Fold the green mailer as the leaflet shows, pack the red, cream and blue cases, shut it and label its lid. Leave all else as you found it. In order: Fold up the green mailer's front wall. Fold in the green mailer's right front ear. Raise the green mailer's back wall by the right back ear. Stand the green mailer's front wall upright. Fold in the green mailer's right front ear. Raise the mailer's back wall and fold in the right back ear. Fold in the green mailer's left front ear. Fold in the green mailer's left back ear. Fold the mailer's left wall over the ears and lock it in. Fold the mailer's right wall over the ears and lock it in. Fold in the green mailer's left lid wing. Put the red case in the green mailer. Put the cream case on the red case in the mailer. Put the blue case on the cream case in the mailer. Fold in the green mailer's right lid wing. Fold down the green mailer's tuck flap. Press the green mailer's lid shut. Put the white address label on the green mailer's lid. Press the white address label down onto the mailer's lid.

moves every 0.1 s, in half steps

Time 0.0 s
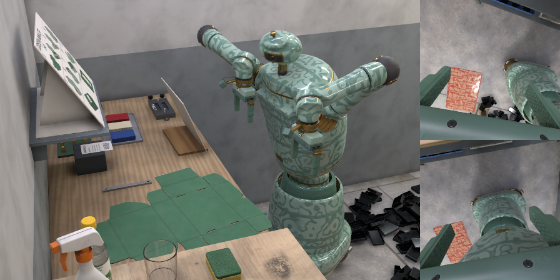C528 R524701689500600500462500593110e490636751 L569700587500600500461500592110e633630617

hold
R502496502 L502496502
R502488502e510482503 L502488502e502488502
R502476502e519466507 L502476502e504476500
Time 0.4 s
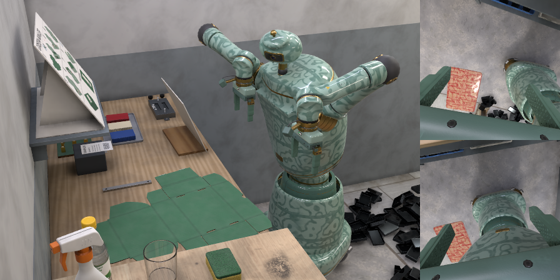C528 R524700689500600500462500593110e491634751 L569698587500600500461500592110e633629617

R504466502498500502500e521458508 L504466502e506466498
R504458502e521454508 L504458502500500502500e506460498
R502452500e523450510 L502450500e506456498
R500446500e525448510 L500446500e504454498
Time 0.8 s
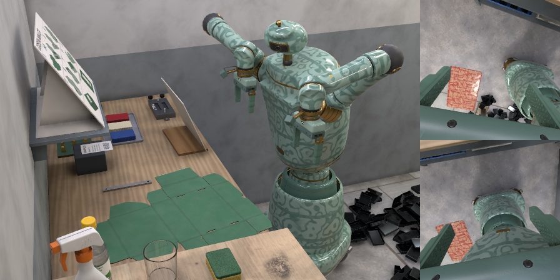C528 R525690689499600499462500593110e496624754 L569688587499600500461499592110e634620617

R500452502e521454508 L500454502e504456496
R500458502e517458507 L500458502e504458496
R502460500e516460505 L502458500e504460496
R502458500e516458505 L502458500e504460496
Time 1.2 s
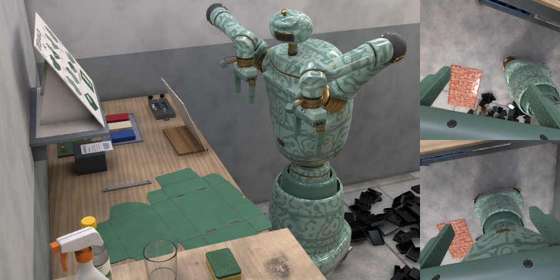C528 R525680689499600499462500593110e500614755 L570679587500600501461499592110e635611616

R500458500e514460505 L500460500e503460494
R500458500e514460505 L500458502e504460496
R500460500e514460503 L500460502e504460496
R500458500e514460503 L500458500e504460496
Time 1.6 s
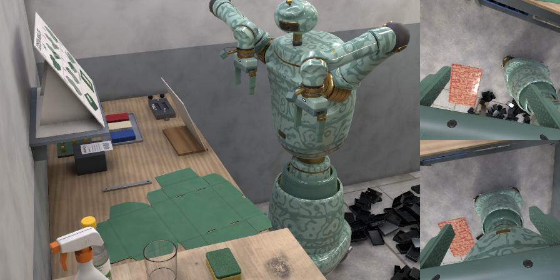C528 R525672689499600499462500593110e504605757 L569671587500600501461499592110e635602615

R500460502e512460503 L500460500e504460496
R502460502e512460503 L500458500e504460496
R500458500e512460503 L500458500e502460496
R500458500e512460503 L500458500e502460496
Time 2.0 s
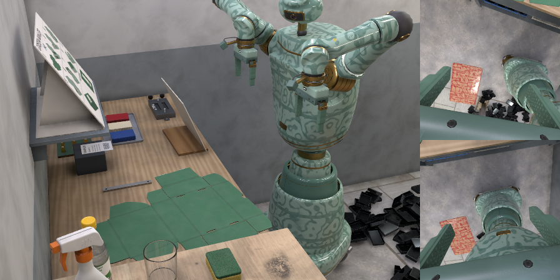C528 R525662689499600499462500593110e506597758 L569661587500600501461499592110e635593614

R500460500e512460503 L500460500e502460496
R500458500e512460501 L500458500e502460496
R500458500e510460501 L500458500e502460496
R500458500e510460501 L500458502e502460496
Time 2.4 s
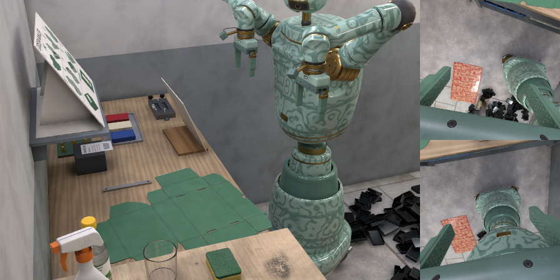C528 R525653689499600499462500593110e509588758 L569652587500600500461499592110e636585613

R500460500e510460501 L500460502e500460496
R500462500e510462501 L498462500e500462494
R500468500e506464500 L498468500e499464492
R498478500502500498500e504472500 L500476500e499472492
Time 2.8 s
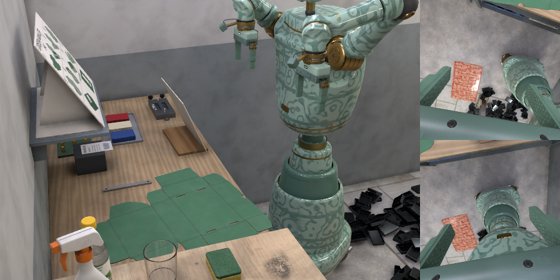C528 R525646689500600500462500593110e511580758 L569644587500600501461499592110e636576612

R498488500e502484500 L500486500500500498500e500484494
R500496500500500500500e500496500 L500496500
hold
hold
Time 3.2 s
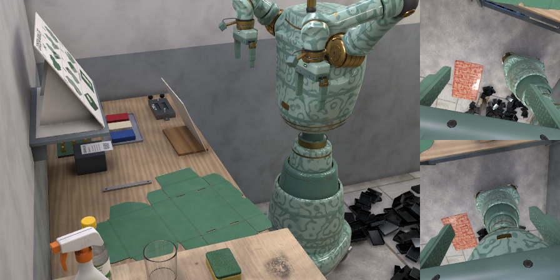C528 R524646689500600500462500593110e511578758 L569644587501600501461500592110e635574611

hold
hold
hold
L506502498500500502500
L514510495502498502500
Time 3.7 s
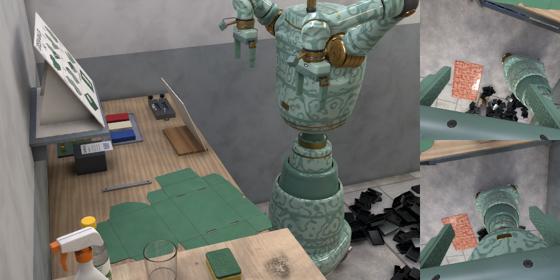C528 R524645689500600500462500593110e511578758 L569644586500600501461500592110e636575611

L523520492506496503500e529528486
L531530491508496505500e540546477
L534542493512496505500e546558472
L532554501514498505500e546570468
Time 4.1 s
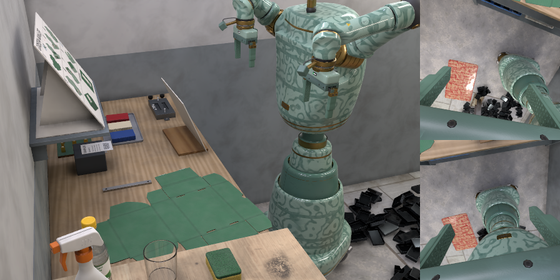C528 R525645689500600500462500593110e511578758 L575650585497600507459492591110e644584606

L523566510516502505500e541584465
L510574521517506507500e531596461
L493580535517514507500e515606459
L474580548514522505500e494612456
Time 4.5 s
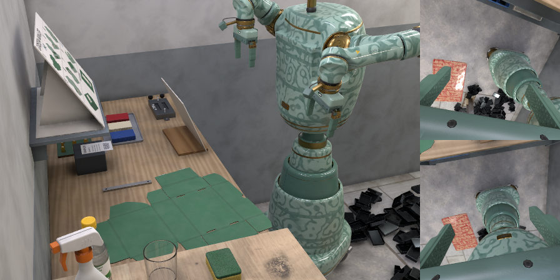C528 R525645689500600500462500593110e511578758 L577666589492598520464479591110e651604598

L457576562512528505500e470612456
L440566571508534505500e448602458
L430552578502540506500e431586464
Re500500502 L424538582497544506500e415572469
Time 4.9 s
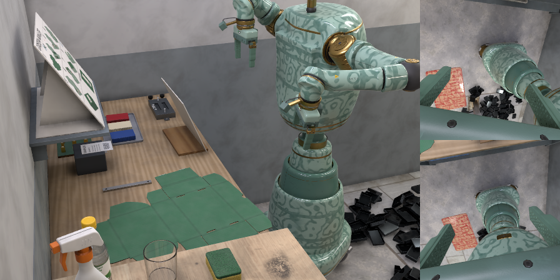C528 R525645689500600500462500593110e511578758 L565681604495596528489472595110e640626589

L424524582491546509500e404556476
R500498502 L424510578483548509500e392532481
L432502572479544508500e393516489
L441492559477540510500e403498496
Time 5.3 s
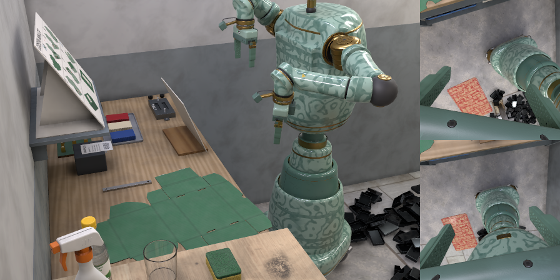C528 R524645689500600500462500593110e511578758 L549685620498598518523483596110e618635585

L452488550477538510500e416484501
L461486539477532508500e422478506
L468486531479526508500e440478507
L476490522482520505500e452480508
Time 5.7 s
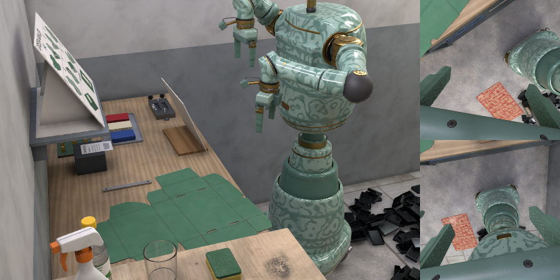C528 R524645689500600500462500593110e511578758 L540682629494600502547501588110e601631585

L485492513486514505500e468484507
L493494507
L498496502498502500500
L500498500
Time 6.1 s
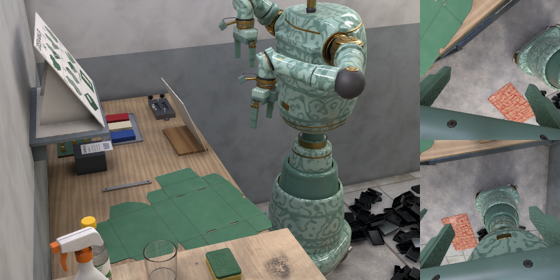C528 R524645689500600500462500593110e511578758 L538681631492600496553508585110e597628586

hold
hold
hold
B502504500
B506511500
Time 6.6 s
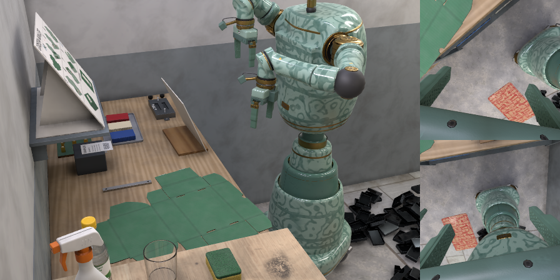C528 R524645689500600500462500593110e511578758 L538681631493600496553508585110e597628586

B510519501
B513525501
B516531501
B520537501
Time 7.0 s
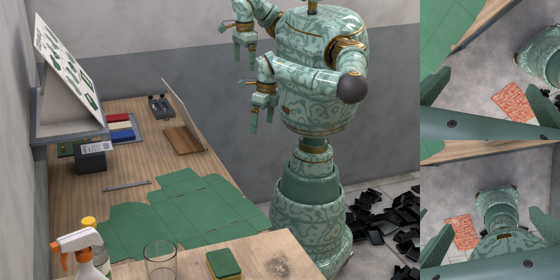C528 R523645676500600500462500593110e510578746 L537681619493600496553508585110e596628574

B522542501
B524546501
B526548502
B527550502
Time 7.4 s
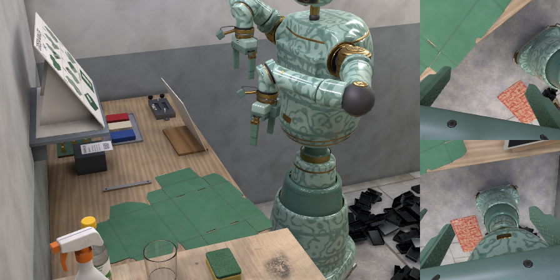C528 R522645654500600500462500592110e507578723 L535681596493600496552508585110e594628552

B527551501
B527551501
B526550502
B525548502
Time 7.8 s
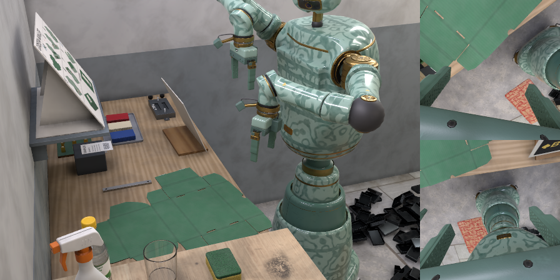C528 R520645629500600500461500592110e505578698 L534681571493600496552507585110e593628527

B523544501
B521539501
B518534501
B515528501
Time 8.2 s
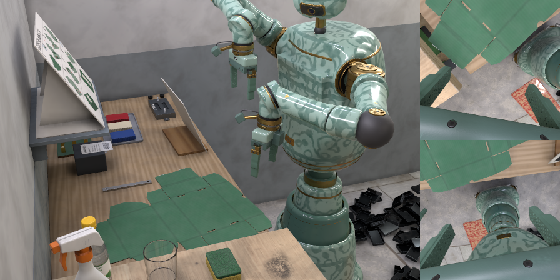C528 R518645608500600500461500592110e503578678 L532681551493600496551507585110e592628507

B511522501
B508515500
B504508500
hold
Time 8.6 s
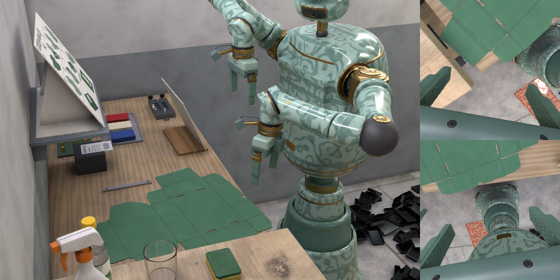C528 R518645600500600500461500592110e503578670 L532681543493600496551507585110e591628499

hold
hold
hold
R496506496498500498500 L500502502500502500500
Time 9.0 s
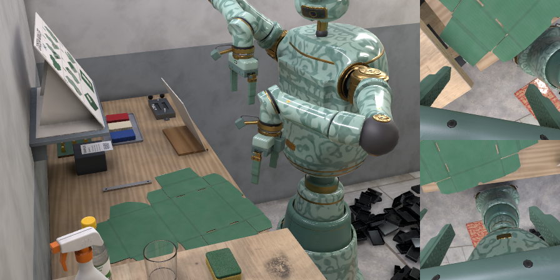C528 R518645601500600500461500592110e503578670 L532681543493600496551507586110e592628500

R475534484489498493500 L494514523500510500500
R454566472481496488485 L488526545498518500493
R439584463477496484500 L484532555498522498500
R437586461475496484479 L484532555498524498492
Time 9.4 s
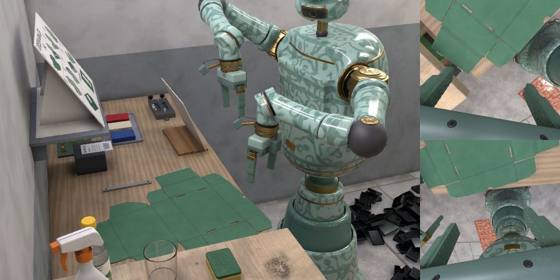C528 R509657595509599489459514590095e493590671 L530686551493600496561508579103e584631501

R441584461473496484500 L488532555498524500500
R443584461473496484481 L488532555500522500492
R439584461473496484500 L488534555500522500500
R439584461473496484482 L486534553498522500491
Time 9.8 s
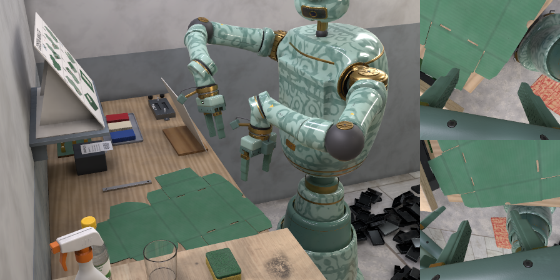C528 R496676587522593471459535584058e484613674 L527693563493600496574508567087e573636506

R439584461475498484500 L486532553498524498500
R439584461475498484460 L486530555500524498482
R441586461473496486500 L488532555500522500500
R445580462475496486500 L488530549498520500500
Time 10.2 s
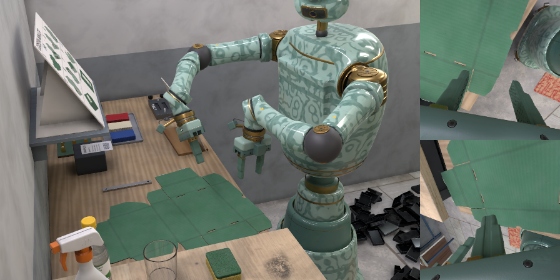C528 R484695578534583456463555575000e483637671 L524701574493600496584508553060e562641513

R464550477483500491500 L492518531498514500500
R487518491
hold
hold
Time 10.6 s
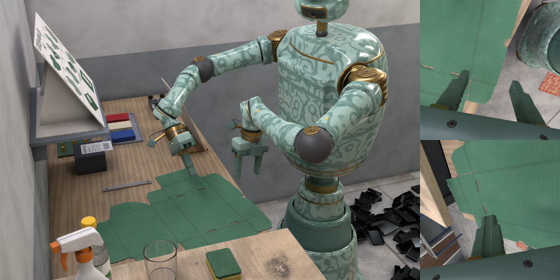C528 R479701576537578450465561571000e485645669 L523703578493600495587509548060e559643516

hold
hold
R501528490 L502526502504500496500
R502556480 L502552504505500492500
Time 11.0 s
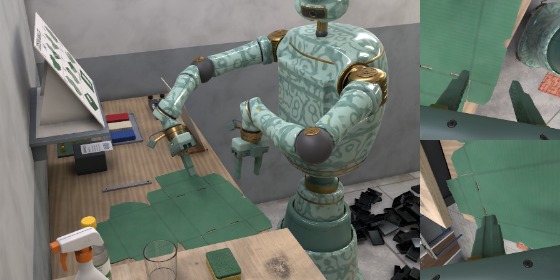C528 R479703575537578450465561571000e486646667 L523705578494600496587507548060e559645516

R502570476 L500562504507500489500
R500568476 L500560504507500489500e509548511
R502568476 L502560506505500490500
R502566476 L502558504505500490500
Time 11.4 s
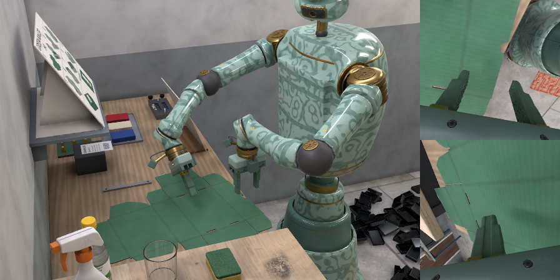C528 R479719569537578450465561570000e492655657 L523719579502600501588497548060e561655519

R503558482 L500552502
R501550490 L500544502504500496500
R500542496 L502538502
R502534500 L504532502
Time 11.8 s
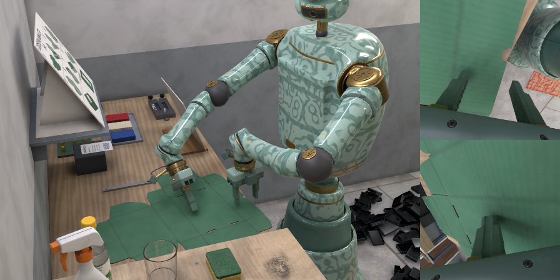C528 R479730567537578450464561570000e500661648 L523729580507600504587492548060e562661521

R515520509 L517520509
R529516516e470506555 L527512516498500502500
R529516516e476504544 L521516512491500513500
Re493504517 L510520505488500523500
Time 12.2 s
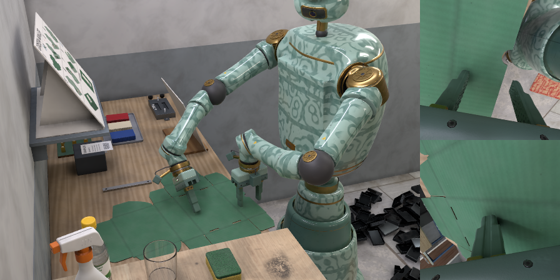C528 R482731568536578449464562570000e496661655 L525731581500600499587501549060e563663521

L504516500491500517500
hold
R512516505
hold
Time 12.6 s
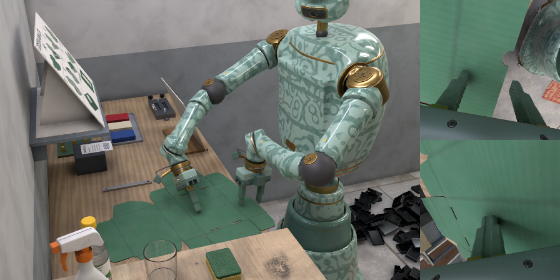C528 R482731569535578448464562570000e495661655 L526732581491599495587511548060e564664521

L502508500502500498500
R512518505 L494506497497500508500
R512522505 L485502491489500517500
L479498488490500519500
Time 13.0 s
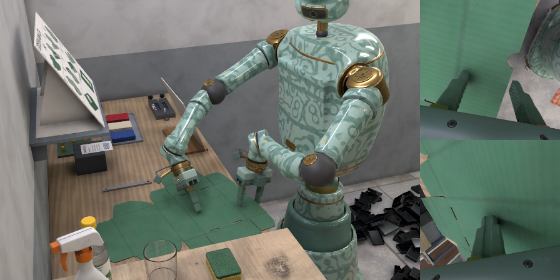C528 R482731569535578448465562570000e496661655 L524732580482598490586521547060e564665522

L479494490493500515500
L487490493495500508500
L492484495497500506500
L490472495497500506500
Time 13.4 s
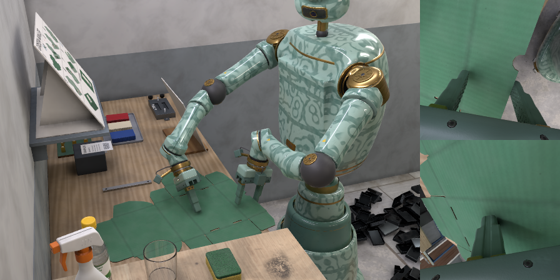C528 R482731569535578448465562570000e496661655 L522730580477596487584527547061e564665522

L487464493497500506500
L481456490497498506500
L475454484
L464460479500500500500
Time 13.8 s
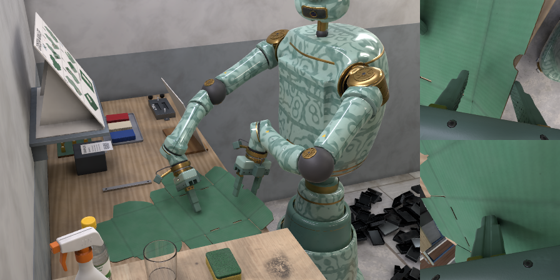C528 R482731569535578448464562570000e496661655 L521722579475596486584529547061e562660520

L456470476504500496500
L445474470
L443476469
L443484467497500506500
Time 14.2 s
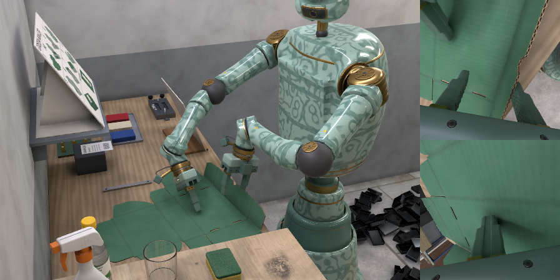C528 R482731569536578448465562570000e496661655 L509716573477597488584526547061e561655519

L443494467495500508507
L454500472495500508500
L468504481500500504513
L485514491515500493500
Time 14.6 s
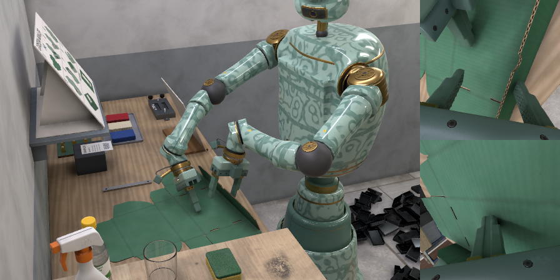C528 R482731569536578448465562570000e496661655 L502717568475596488584528547074e560655519

L498528498528502480514
L506538502536504473500
L508542503536504473516
L506542503528502480500
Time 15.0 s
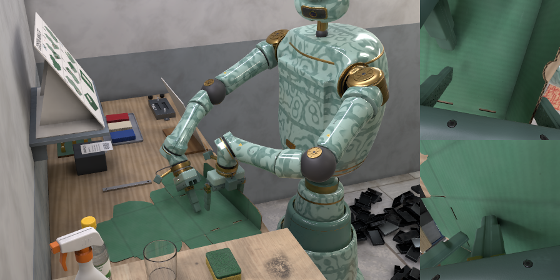C528 R482731569536578448465562570000e496661655 L503725569494599513587499548105e563659519

L504538504519502486500
L502534502509502493500
L500528500
L500518500
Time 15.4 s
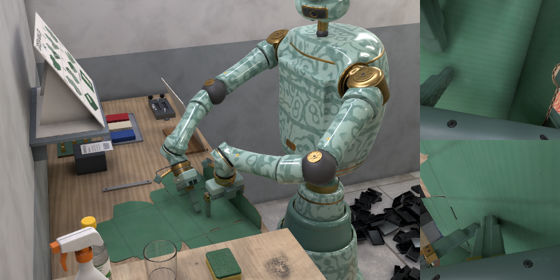C528 R482731569535578448464562570000e496661655 L504730570497598519588493548104e564662520

hold
hold
L500516500503500494500
hold
hold
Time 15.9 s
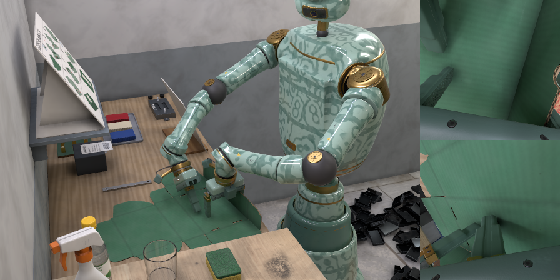C528 R482731569535578448464562570000e496661655 L503730570497598518588494548104e564662520

R512500505
R511480511
R507462536510498503500
R493446561515500511500
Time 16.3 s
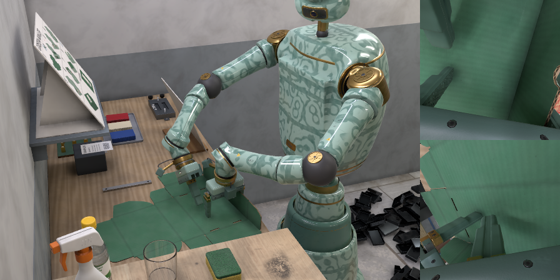C528 R483725574534581452463558572000e491658660 L503730570496598518588494548104e564662520

R491448583517500513500 L502518500
R492452593519500514500e462424579
R492454597521500516500e470416573
R492454599521500516500e480422570
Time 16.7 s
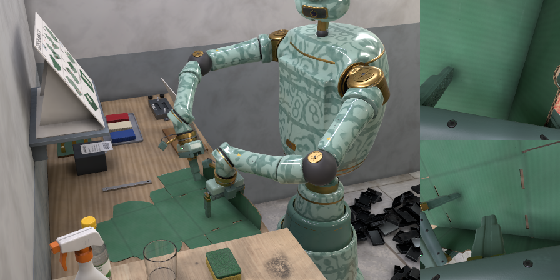C528 R482714593523590464457543579000e483642677 L503730570496598518588494548104e564662520

R494456599523500516500
R500458598523500514500
R526472592521500512500
R549486586517500511500
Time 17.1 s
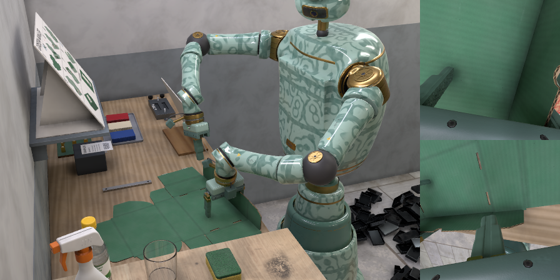C528 R485707614512597477453526584000e481628691 L503730570496598518588495548104e564662520

R565502577515500509500
R566520567514500505500
R541546541510500503500
R513568515
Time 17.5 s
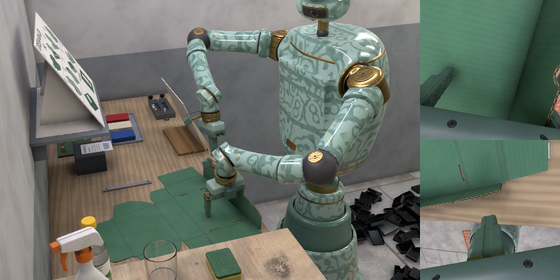C528 R496713625508598484453518586000e482626698 L503730570496598518588495548104e564662520

R492572497
R475562488
R456538478
R443514469
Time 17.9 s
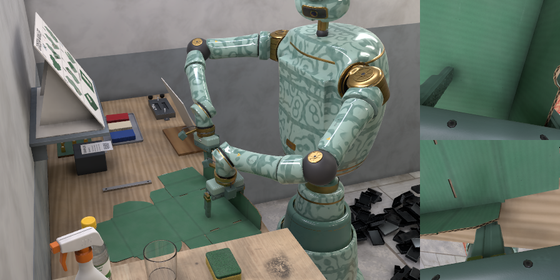C528 R490724622508598485452517586000e482634693 L503730570496598518588495548104e564662520

R444502456
R453500446
R475500440
R493500436
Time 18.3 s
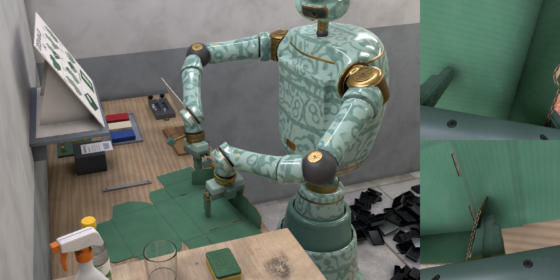C528 R482724611508599485452517586000e482636684 L503730569496598518588495548104e564662520

R507500443
R512500453
R489498469
R459496485
